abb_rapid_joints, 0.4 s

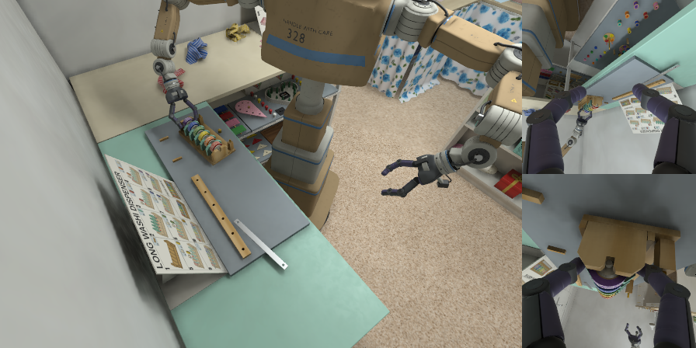R joints 71 81 -119 90 -12 27 -57, 339 -428 875, 36 55 -76, -92 36 -18, 55, tips 0 -37 146, 0 35 146. L joints 87 68 -97 81 -61 36 -60, 407 368 1007, 12 -63 -77, 98 18 0, 57, tips 0 37 146, 0 -36 146. Torso joints 588. Base. Camera 1003 236 1675, -55 -26 -80, -43 90 0
T_ROB_R: MoveAbsJ [70.8,80.6,-119.0,89.5,-12.2,26.7,-57.4], vmax, fine, tool0;
T_ROB_R: g_MoveTo 55.3;
T_ROB_R: Set_thumb [0.0,-37.2,145.8];
T_ROB_R: Set_index [0.0,34.8,146.3];
T_ROB_L: MoveAbsJ [86.9,67.7,-96.8,80.9,-61.1,36.3,-60.4], vmax, fine, tool0;
T_ROB_L: g_MoveTo 56.8;
T_ROB_L: Set_thumb [0.0,37.3,145.7];
T_ROB_L: Set_index [0.0,-36.1,146.0];
Set_torso [588.5];
Set_base [0.0,0.0,0.0];

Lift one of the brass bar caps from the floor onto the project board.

T_ROB_R: MoveAbsJ [71.2,81.1,-118.9,90.3,-12.7,26.4,-57.6], vmax, fine, tool0;
T_ROB_R: g_MoveTo 60.6;
T_ROB_R: Set_thumb [0.0,-37.4,145.8];
T_ROB_R: Set_index [0.0,40.0,146.8];
T_ROB_L: MoveAbsJ [86.8,67.9,-96.7,81.6,-61.0,35.5,-60.2], vmax, fine, tool0;
T_ROB_L: g_MoveTo 51.7;
T_ROB_L: Set_thumb [0.0,31.2,145.7];
T_ROB_L: Set_index [0.0,-30.8,146.0];
